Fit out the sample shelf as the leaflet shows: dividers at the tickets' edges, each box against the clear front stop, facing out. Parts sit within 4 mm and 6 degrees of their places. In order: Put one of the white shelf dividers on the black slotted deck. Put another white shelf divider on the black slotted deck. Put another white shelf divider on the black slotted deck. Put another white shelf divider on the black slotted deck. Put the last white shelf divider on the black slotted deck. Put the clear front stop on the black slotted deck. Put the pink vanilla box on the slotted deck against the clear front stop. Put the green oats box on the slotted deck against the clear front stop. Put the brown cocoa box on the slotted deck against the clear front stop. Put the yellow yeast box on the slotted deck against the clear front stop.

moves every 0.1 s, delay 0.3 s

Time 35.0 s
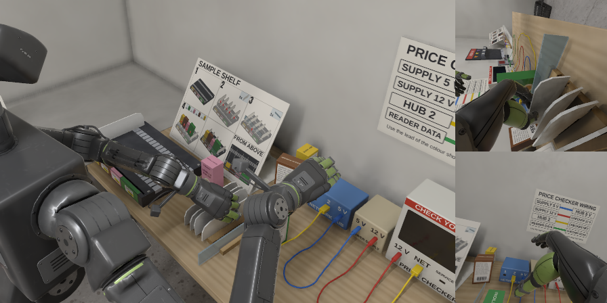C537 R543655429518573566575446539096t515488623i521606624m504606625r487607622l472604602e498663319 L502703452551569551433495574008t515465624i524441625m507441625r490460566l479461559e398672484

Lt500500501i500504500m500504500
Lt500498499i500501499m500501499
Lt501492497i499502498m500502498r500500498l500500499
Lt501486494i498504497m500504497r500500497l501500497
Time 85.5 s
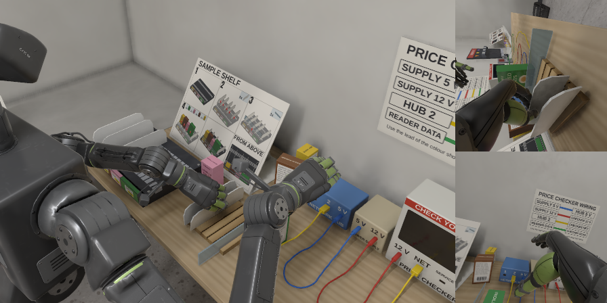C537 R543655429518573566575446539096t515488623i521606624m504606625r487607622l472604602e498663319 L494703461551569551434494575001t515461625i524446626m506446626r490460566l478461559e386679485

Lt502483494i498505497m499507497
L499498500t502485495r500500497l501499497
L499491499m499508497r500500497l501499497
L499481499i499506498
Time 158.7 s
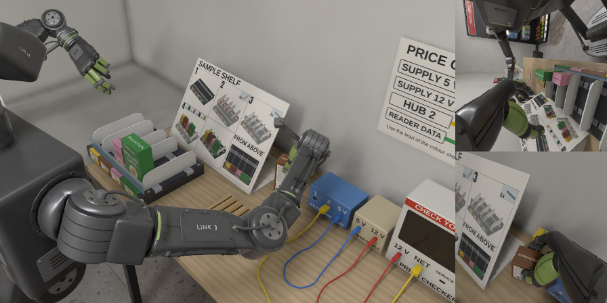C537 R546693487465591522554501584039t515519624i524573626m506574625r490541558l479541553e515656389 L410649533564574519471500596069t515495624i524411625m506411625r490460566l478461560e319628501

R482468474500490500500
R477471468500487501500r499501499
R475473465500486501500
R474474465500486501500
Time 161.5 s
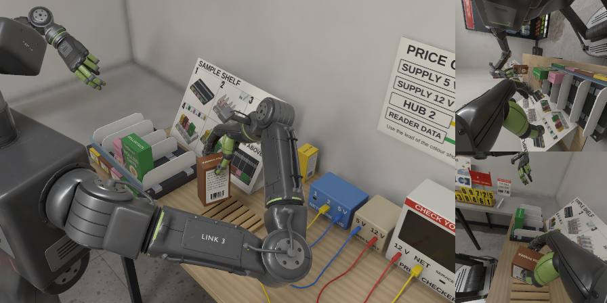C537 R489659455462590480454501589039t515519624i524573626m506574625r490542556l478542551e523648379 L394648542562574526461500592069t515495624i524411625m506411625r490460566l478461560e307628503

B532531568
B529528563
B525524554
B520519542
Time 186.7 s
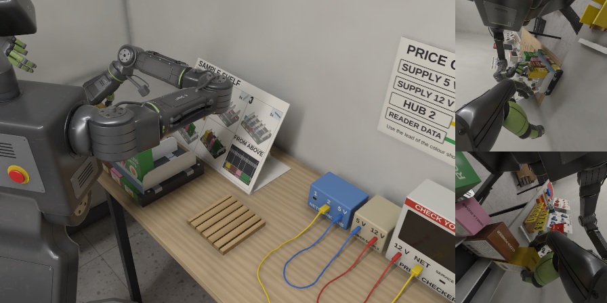C537 R398674532468587538425502434039t515519624i524573625m506573625r490542556l478542551e491635491 L335649565549574546432500573069t515495624i524411625m506411625r490460566l478461560e268628497

R500519498
R500517498
R501512499
R501508499
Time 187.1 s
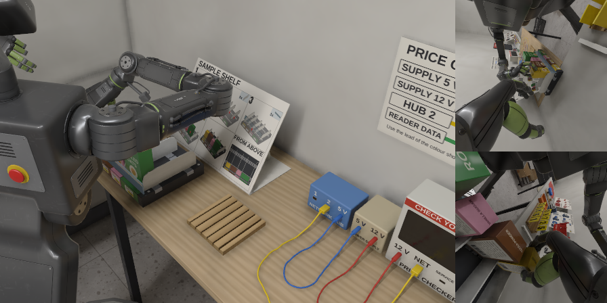C537 R398682532468587538425502434039t515519624i524573625m506573625r490542556l478542551e491639490 L335649565549574545432500573069t515495624i524411625m506411625r490460566l478461560e267627497

R501504499
R501502498
hold
R501501499500499499500
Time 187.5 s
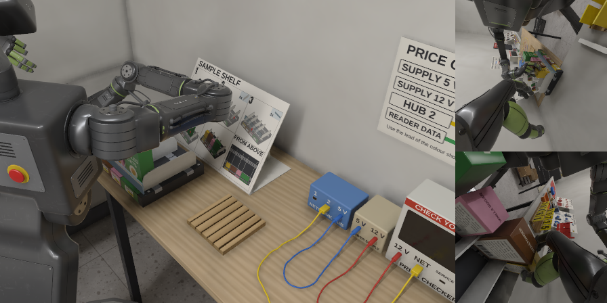C537 R398687532468587538425502434039t515519624i524573625m506573625r490542556l478542551e490642490 L335649565549574546432500573069t515495624i524411625m506411625r490460566l478461560e267627497

R501501499
R501501499500500500500
hold
Rt501514498i499492499m500493498r500501500
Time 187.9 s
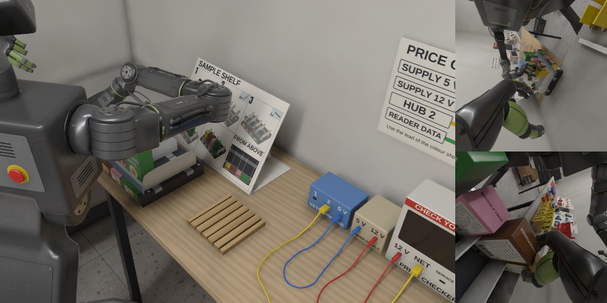C537 R398687532468587538426502433039t515519624i523573625m506573625r490542556l478542551e490642490 L335649565549574546432500573069t515495624i524411625m506411625r490460566l478461560e268627497

Rt500505500i500497500m500497500
R501500498t500499500i500501500m500501500r500499500
Rt500497500i500503500m500503500r500499500
R501499499t500496500i500505500m500505500
R501495499t501489500i500513500m500513500r500499504l500498503
R501489499t501491500i500510500m500511500l500499503
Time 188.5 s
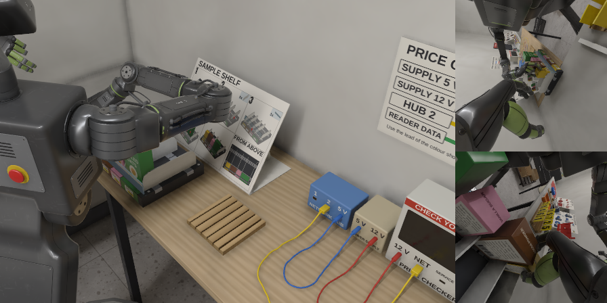C537 R398687532468587539426502433043t514516624i523575625m506574625r490542556l478542551e490642490 L335649565549574546432500573069t515495624i524411625m506411625r490460566l478461560e268627497

R501481498t501495500m500507500r500499507l501498506e500488503
R501473498l501499503
R502465496r500500504
R505459494t500495500i500506500m500506500r500500502l500500502
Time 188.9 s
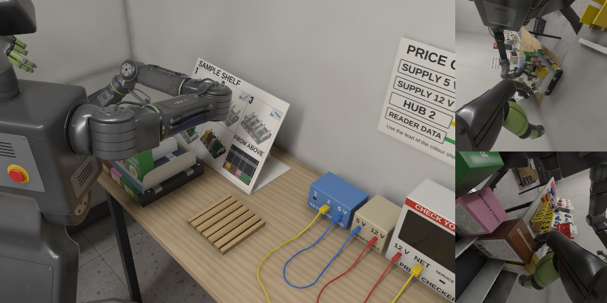C537 R398683532468587538426502433064t515507625i523586625m506586625r490540560l478541554e491639490 L335649565549574546432500573069t515495624i524411625m506411625r490460566l478461560e267628497

R512458487t500492500i500508500m500508500r500500502e510477494
R519460479r500500502
R523463475l500500502
R524466474
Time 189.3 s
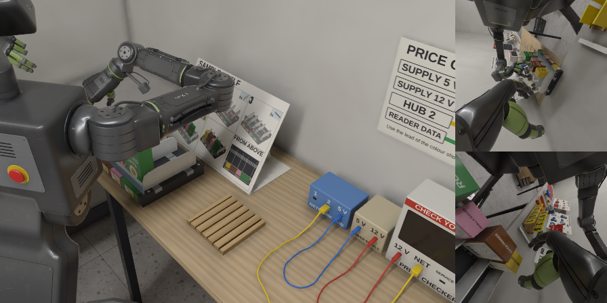C537 R401667529468587538426502433072t515504625i523591625m506591626r490540565l478540557e494631489 L335649565549574546432500573069t515495624i524411625m506411625r490460566l478461560e267628497

R518475480i500501500
R511485487l501499501
R505493494
hold
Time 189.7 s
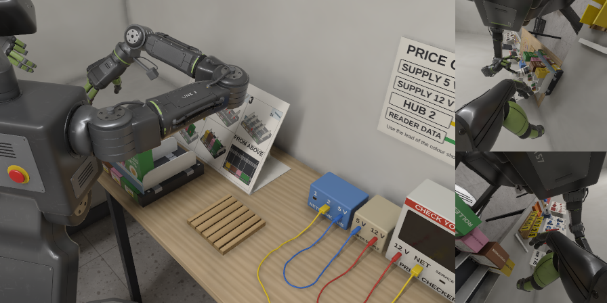C537 R410652519468586539425502433079t515499625i523594625m506594625r490540566l478540559e502625481 L335649565549574546432500573069t515495624i524411625m506411625r490460566l478461560e268628497

hold
hold
hold
hold
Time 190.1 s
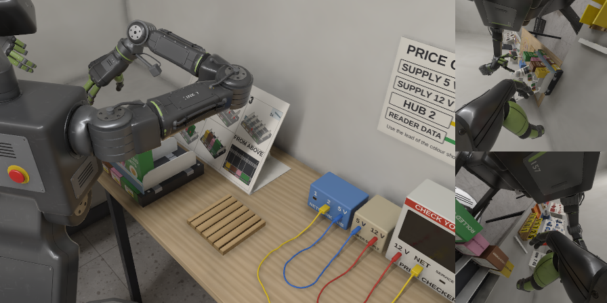C537 R411651518468586539426502433080t515499625i524594625m506594625r490540566l479539560e503624480 L335649565549574545432500573069t515495624i524411625m506411625r490460566l478461560e268628497

hold
hold
hold
hold
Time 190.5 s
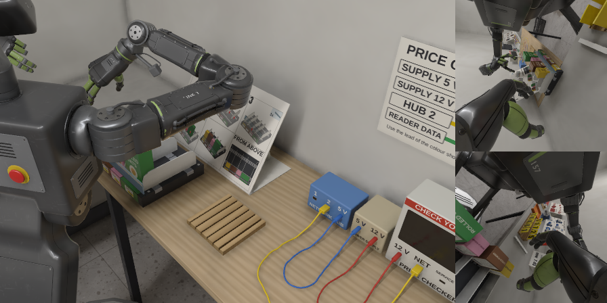C537 R411651518468587538426502433080t515499625i524594625m506594625r490540566l479539560e503624480 L335649565549574546432500573069t515495624i524411625m506411625r490460566l478461560e268628497

hold
hold
hold
hold
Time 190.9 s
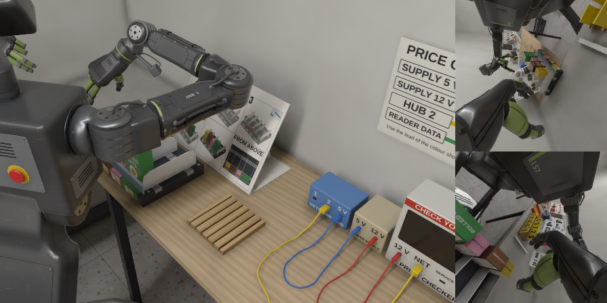C537 R411651518468587538426502433080t515499625i524594625m506594625r490540566l479539560e503624480 L335649565549574546432500573069t515495624i524411625m506411625r490460566l478461560e268628497

done
